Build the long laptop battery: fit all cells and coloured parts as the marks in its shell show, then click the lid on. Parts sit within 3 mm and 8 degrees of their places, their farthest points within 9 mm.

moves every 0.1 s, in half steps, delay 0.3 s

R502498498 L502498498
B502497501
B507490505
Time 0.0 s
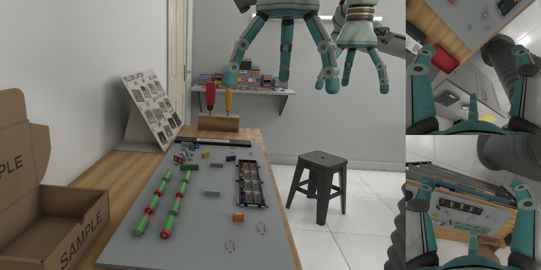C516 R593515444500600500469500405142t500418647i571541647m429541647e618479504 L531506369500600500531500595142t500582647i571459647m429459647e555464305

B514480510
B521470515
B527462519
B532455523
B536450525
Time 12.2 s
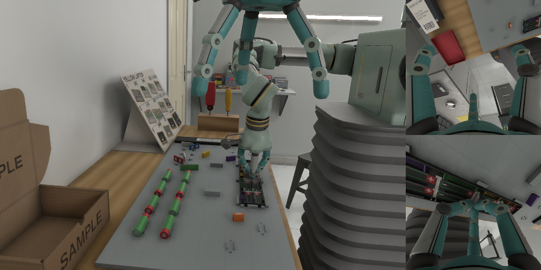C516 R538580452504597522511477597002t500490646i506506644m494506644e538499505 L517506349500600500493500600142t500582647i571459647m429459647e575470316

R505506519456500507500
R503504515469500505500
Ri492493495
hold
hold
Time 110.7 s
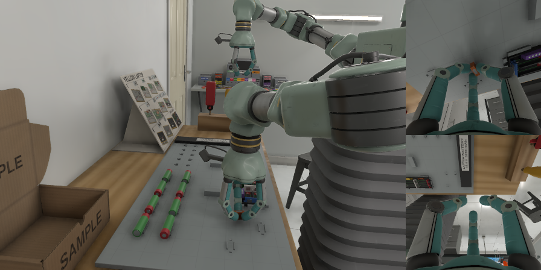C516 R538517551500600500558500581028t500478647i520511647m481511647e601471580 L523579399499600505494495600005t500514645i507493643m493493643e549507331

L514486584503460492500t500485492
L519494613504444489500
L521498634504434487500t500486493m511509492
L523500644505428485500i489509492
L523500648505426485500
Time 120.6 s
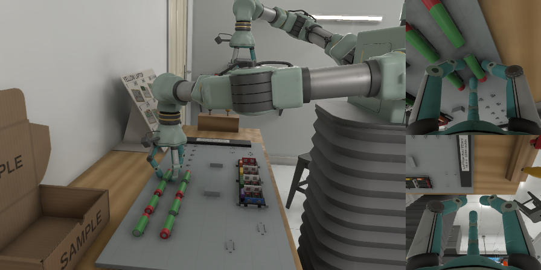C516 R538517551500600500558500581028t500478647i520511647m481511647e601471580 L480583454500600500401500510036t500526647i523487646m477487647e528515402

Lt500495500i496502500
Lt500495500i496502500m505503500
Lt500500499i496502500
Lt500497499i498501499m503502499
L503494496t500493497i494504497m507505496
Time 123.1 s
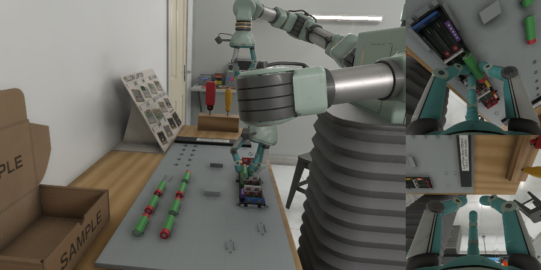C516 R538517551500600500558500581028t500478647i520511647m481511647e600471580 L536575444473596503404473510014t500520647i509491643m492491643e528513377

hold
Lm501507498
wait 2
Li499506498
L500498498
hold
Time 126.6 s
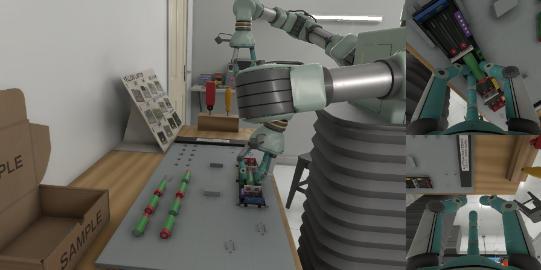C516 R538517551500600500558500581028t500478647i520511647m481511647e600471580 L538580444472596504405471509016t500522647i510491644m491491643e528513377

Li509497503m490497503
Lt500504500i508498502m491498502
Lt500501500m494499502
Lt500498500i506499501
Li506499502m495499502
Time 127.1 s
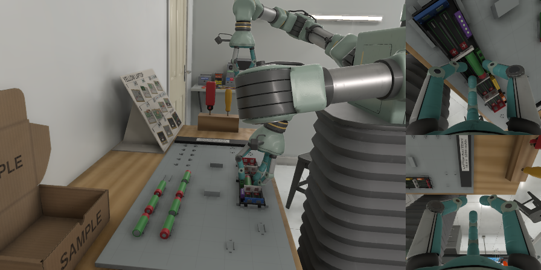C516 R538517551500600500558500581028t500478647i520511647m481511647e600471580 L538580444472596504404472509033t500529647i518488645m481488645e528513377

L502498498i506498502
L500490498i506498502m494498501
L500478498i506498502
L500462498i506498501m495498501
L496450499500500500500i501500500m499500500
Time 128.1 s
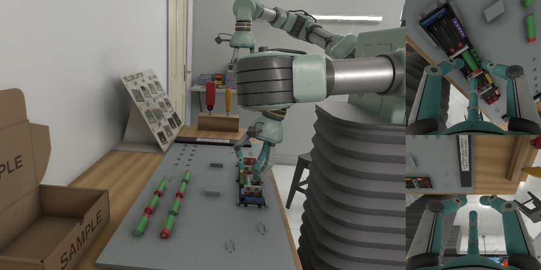C516 R538517551500600500558500581028t500478647i520511647m481511647e600471580 L534572445474597503404474509038t500527647i524487647m476487647e528507376

L359502528496502475500
L370506526498502477500
L387510521499500482500
L418510514500500488500
L450508507499500494500
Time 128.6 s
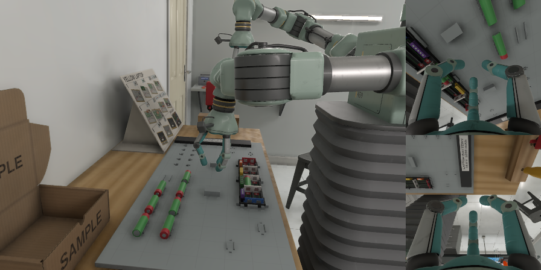C516 R538517551500600500558500581028t500478647i520511647m481511647e600471580 L505572450493600501401493510037t500527647i524487646m477487647e527506382

L477504502
L492500499500500500500
hold
hold
hold
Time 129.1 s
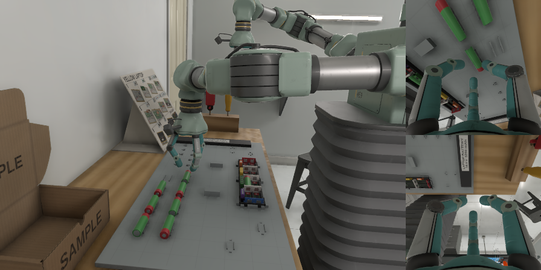C516 R538517551500600500558500581028t500478647i520511647m481511647e601471580 L494574453500600500401500510037t500527647i524487646m477487647e527506390

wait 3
L503510496
L505524495
L505536495
L503538496
L501532496
L503524496
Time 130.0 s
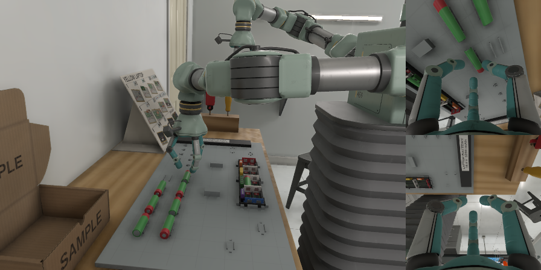C516 R538517551500600500558500581028t500478647i520511647m481511647e601471580 L494577453500600500401500510037t500527647i524487646m477487647e527509390

L502512498500500500500
hold
hold
hold
Lt500495500i493504500m505503500
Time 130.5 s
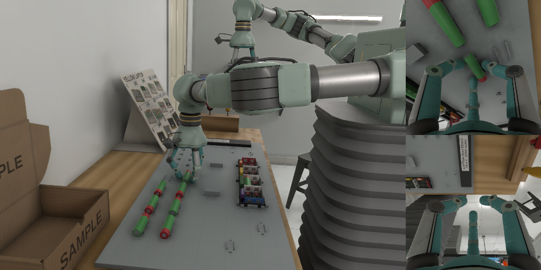C516 R538517551500600500558500581028t500478647i520511647m481511647e601471580 L494583452500600500401500510037t500527647i524487646m477487647e527512391

Li491505500
L501498496t500495500i496502500
Lt500500499i496502500m505503500
Lt500496498i497502498m504502498
Lt500494498i493504497m507504497
Lt500493498i493504496m506504496
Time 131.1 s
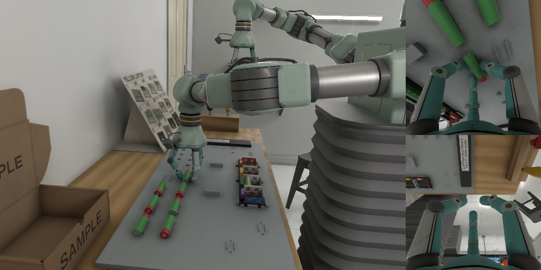C516 R538517551500600500558500581028t500478647i520511647m481511647e601471580 L494583453500600500401500510027t500523647i517490647m481489647e527512391

Lt500493498i494505497m506504497
Lt500492497i494506497m506505497
Lt500491497i494506497m506506497
L502496498t500490496i494507496
L502492498t500488496i494508496m505507497
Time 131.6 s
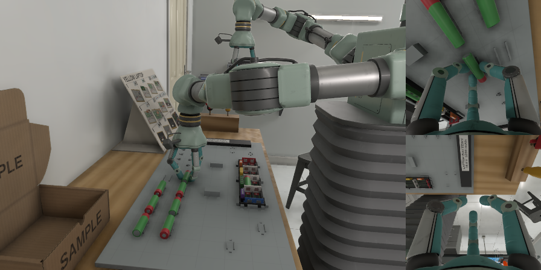C516 R538517551500600500558500581028t500478647i520511647m481511647e600471580 L494583452500600500401500510018t500521646i512491645m488491644e527512391

L502484498t500487495i493509495m506508496
L502472498
L502456498t500489495i493507495m507507495
L504440499
L520442501499500504500i495507497m505506497
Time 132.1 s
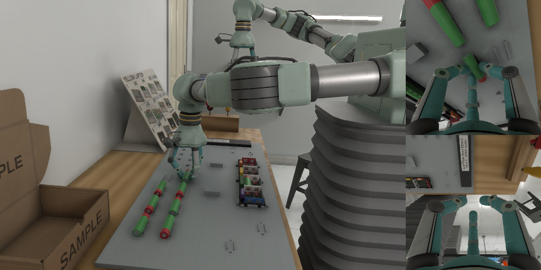C516 R538517551500600500558500581028t500478647i520511647m481511647e601471580 L494581452500600500401500510014t500520647i509492644m490492644e527511391

L546458506501500508500
L581480512502500513500i496507497
L617494518503500519500m503506497
L646504526502500523500e501518494
L662512528501500527500t500490496i497506497m502505498
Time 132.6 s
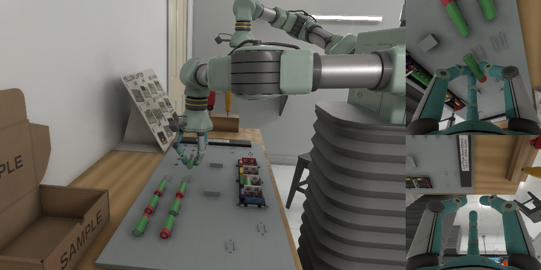C516 R538517551500600500558500581028t500478647i520511647m481511647e601471580 L500572454495600500401495510012t500521647i507492643m492492643e527505387

L654516527504500525500i498506498
L632518523504500521500
L597516515503500515500m501505498
L559510508501500508500
L530504501
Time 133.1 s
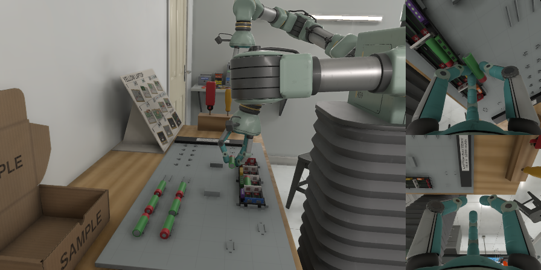C516 R538517551500600500558500581028t500478647i520511647m481511647e601471580 L532574460476597503403476510013t500521647i507492643m492492643e527508392

hold
hold
hold
hold
hold
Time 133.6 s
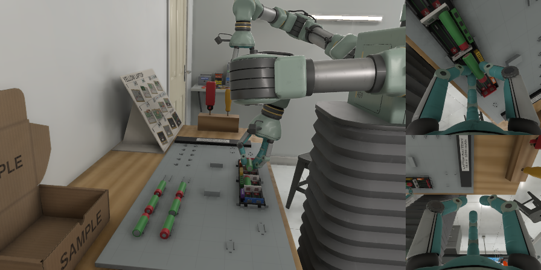C516 R538517551500600500558500581028t500478647i520511647m481511647e600471580 L540576461473596503404473510013t500521647i507492643m492492643e527509397

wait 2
L502504500500500502500
L502510502
L502516502
L502516498
L503514496
L501508494i498507498m501506499
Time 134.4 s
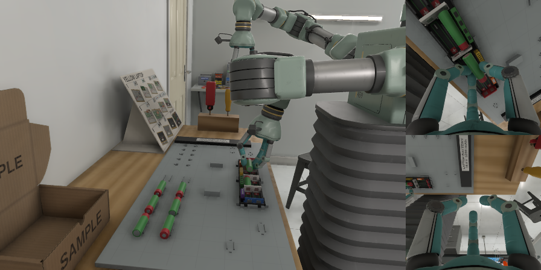C516 R538517551500600500558500581028t500478647i520511647m481511647e600471580 L540577462472596502405472510013t500521647i507492643m492492643e527510398

hold
hold
hold
Lt500491496i499507497m500505498
Li500507498m500505499
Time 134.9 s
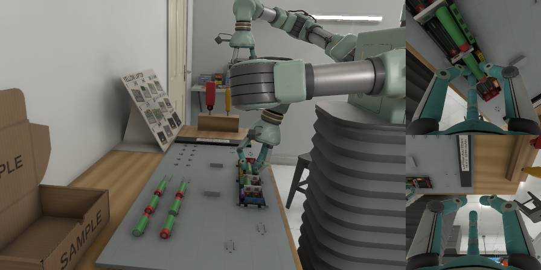C516 R538517551500600500558500581028t500478647i520511647m481511647e600471580 L539580462472596502405472510013t500521647i507492644m491492643e527512397

hold
Lt500494498i499504499m500504500
Lt500498500i500501500m500501500
Lt500501500i501500500m499500500
Lt500502500i502499500m498499500
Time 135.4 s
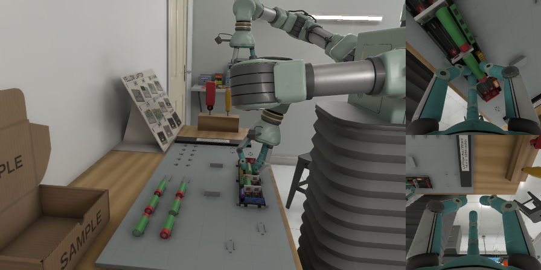C516 R538517551500600500558500581028t500478647i520511647m481511647e600471580 L539580462472596502405472510013t500521647i507492643m491492643e527512397

Lt500503499i503498500m496498500
L502498498t500504499i506497500m494497500
Li510496502m491496502
Lt500501500i511497502m491497502
Li509498502m493498502
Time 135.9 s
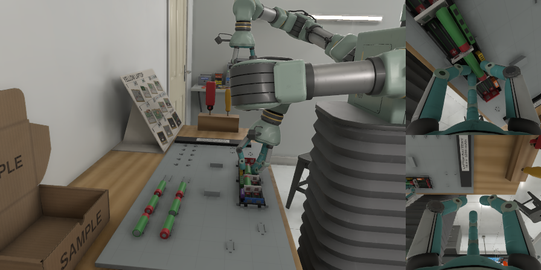C516 R538517551500600500558500581028t500478647i520511647m481511647e600471580 L539580462472596502405472510019t500524647i509490643m489490644e527512397

Lm495499501
Li503500501m496499501
hold
L502496498i503500501m496499501
L502486498m495499502
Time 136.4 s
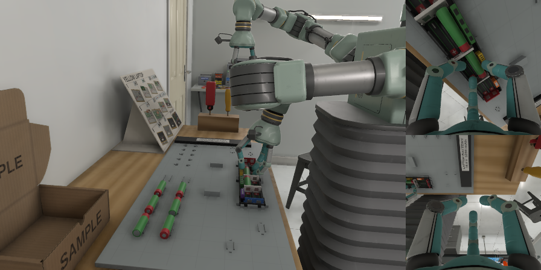C516 R538517551500600500558500581028t500478647i520511647m481511647e600471580 L539580462472596502405472510034t500526647i521487646m480487645e527512397

L500474498i503499501
L498460498i501499501
L493454493m501500500
L476460486498500498500i499500500
L452472475499500494500m502500499
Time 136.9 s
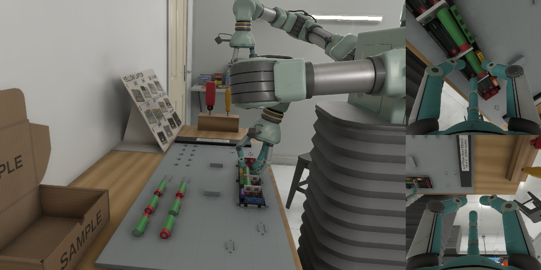C516 R538517551500600500558500581028t500478647i520511647m481511647e600471580 L539577462472596502405472510038t500526647i524487647m475487647e527509397

L419486461500500490500
L394492447500500486500
L377496438499500484500
L367498434499500484500
L365496436499498484500
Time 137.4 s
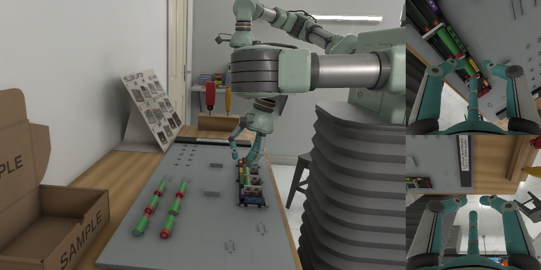C516 R538517551500600500558500581028t500478647i520511647m481511647e600471580 L529571457476597502403476510037t500526647i523487647m477487647e527505386

L365498436499498484500
L367502436499498484500
L373506439499500484500
L390510446500500488500
L414512457500500490500
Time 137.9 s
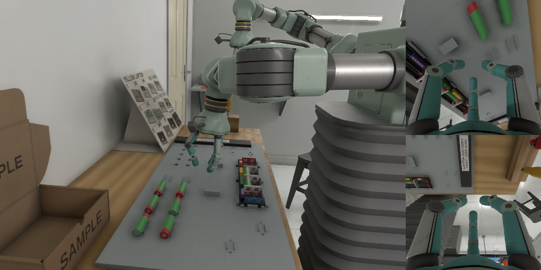C516 R538517551500600500558500581028t500478647i520511647m481511647e601471580 L499571443490600501401490510037t500526647i523487647m477487646e528504376

L444510470
L471504483
hold
hold
hold
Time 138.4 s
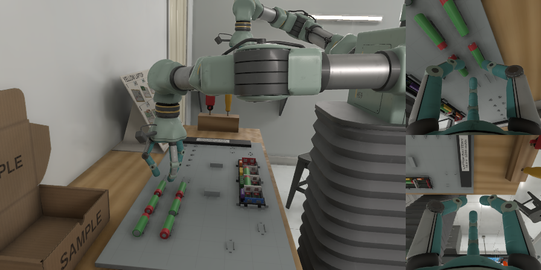C516 R538517551500600500558500581028t500478647i520511647m481511647e601471580 L479574433500600500400500509037t500526647i523487647m477487646e527505382

L502498498500500500500
hold
hold
hold
hold
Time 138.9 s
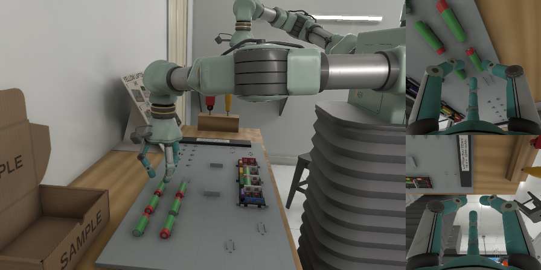C516 R538517551500600500558500581028t500478647i520511647m481511647e601471580 L478574433499600500400499509037t500526647i523487647m477487646e527505382

hold
L503510496
L503526496
L503538496
L502538498
L502532498
L502524498500502500500
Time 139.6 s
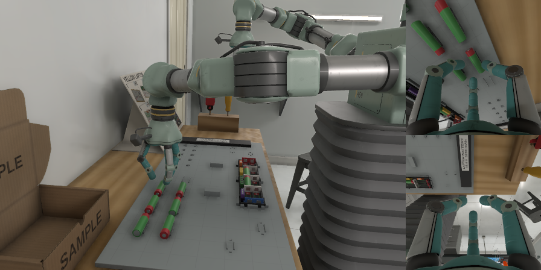C516 R538517551500600500558500581028t500478647i520511647m481511647e601471580 L478577433500600500400500510037t500526647i523487647m477487646e527507382

L503512496
hold
hold
hold
hold
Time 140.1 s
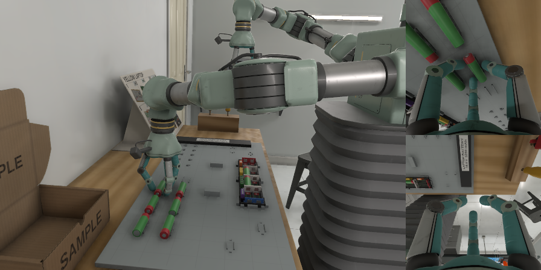C516 R538517551500600500558500581028t500478647i520511647m481511647e601471580 L478583433500600500401500510037t500526647i523487647m477487646e527510383

Lt500495500i496503500m504502500
hold
L500498498t500495500i495503500m504502500
Lt500495500i495503500m504503500
Lt500501500i495503500m504503500
Lt500498499i497502498m502501499
Lt500493497i492505496m506504497
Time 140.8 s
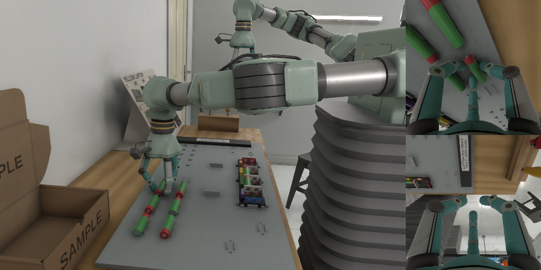C516 R538517551500600500558500581028t500478647i520511647m481511647e601471580 L477583432500600500401500510027t500521647i519488647m481489647e527510384

Lt500488495i488508493m511507493
Lt500487495i487509493m513509493
Lt500488495i490509494m510509494
L502496498t500488495i494510496m506510496
Lt500487495m504510497
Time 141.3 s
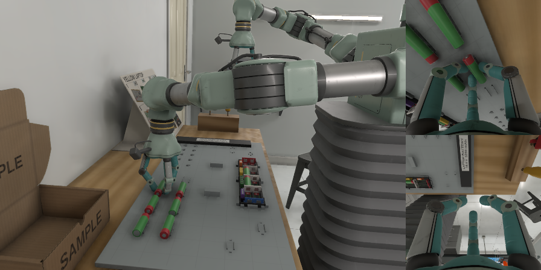C516 R538517551500600500558500581028t500478647i520511647m481511647e601471580 L478583433500600500401500510017t500519646i511490644m489490644e527511384

L502496498t500488495i497510497m503510497
L502494498
L502484498
L500470498t500489495i494508496m505507496
L503456496i495506496
L505442497500502500500t500490496m504506497
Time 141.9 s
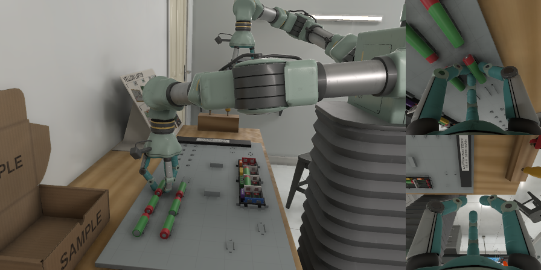C516 R538517551500600500558500581028t500478647i520511647m481511647e601471580 L478583433500600500401500510015t500519646i509490644m491490644e527510383

L512442500500512500500i497506497
L523456506500528500500m503506498
L540476515500550502500i498506498
L557490522500574502500
L570496529499592504500
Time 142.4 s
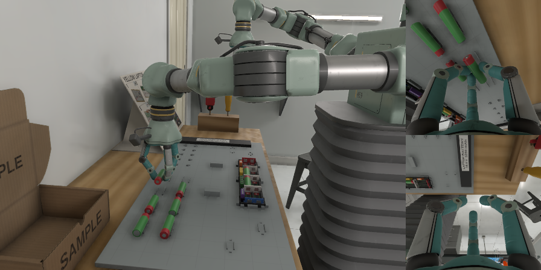C516 R538517551500600500558500581028t500478647i520511647m481511647e601471580 L478573433500600500401500514014t500520647i508491643m491491643e527503381

L578500530500604502500
L582500533499608504500t500490496m502505498
L582498533497610504500t500491496i499505498m501505498e500490502
L582500533497610504500e499494508
L582498533495612503500
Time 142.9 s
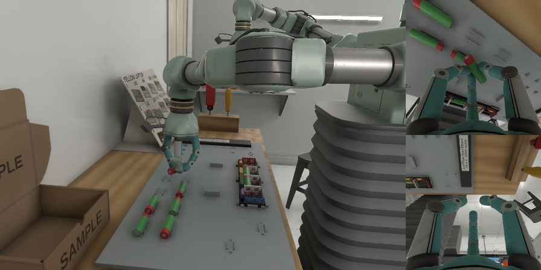C516 R538517551500600500558500581028t500478647i520511647m481511647e601471580 L492571439497600500429498571014t500520647i508491643m491491643e528499378

L582500533495612503500
L582498533495612503500t500489496i497506498m503506498
L584500533495610503500t500489495m504506497
L582498531493610503500i496507497
L582498533493610503500i497506497m503506497
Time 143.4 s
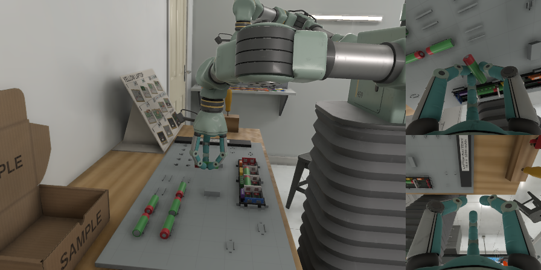C516 R538517551500600500558500581028t500478647i520511647m481511647e601471580 L509572447494600500509500600014t500520647i508491643m491491643e527496380

L582500533491610503500
L582502533491610503500
L580506530491608505500
L572508527493600505500
L563512523493584503500
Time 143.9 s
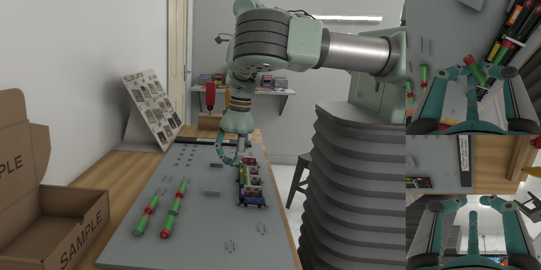C516 R538517551500600500558500581028t500478647i520511647m481511647e600471580 L528572455492600501581506558013t500520647i508491643m492491643e527490389

L546512516496560501500
L529508509496536499500
L513504504498518500500
L506500501
hold
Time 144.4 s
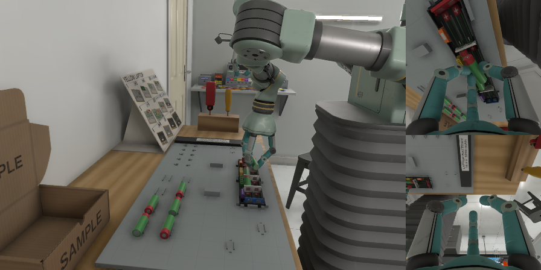C516 R538517551500600500558500581028t500478647i520511647m481511647e600471580 L541575461490599501599510495013t500520647i508491643m492491643e528487399

hold
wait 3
L503504496500500502500
L501510496501498504500
L502516498
L502518498
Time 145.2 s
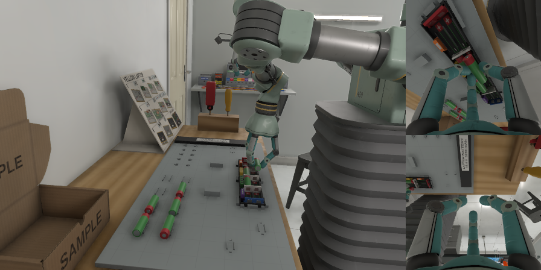C516 R538517551500600500558500581028t500478647i520511647m481511647e600471580 L542575461490600501599510490013t500520647i508491643m492491643e528487401

L502516498
L501512496
L501508496
L503506496
hold
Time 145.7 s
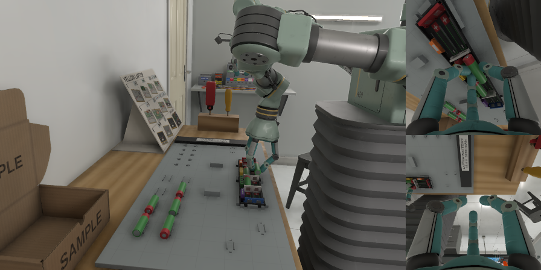C516 R538517551500600500558500581028t500478647i520511647m481511647e600471580 L542579461488599501599512491013t500520647i508491643m492491643e528490401

L502500498
hold
hold
Lt500491496i498505499m502505499
Lt500497498i505501501m495501501
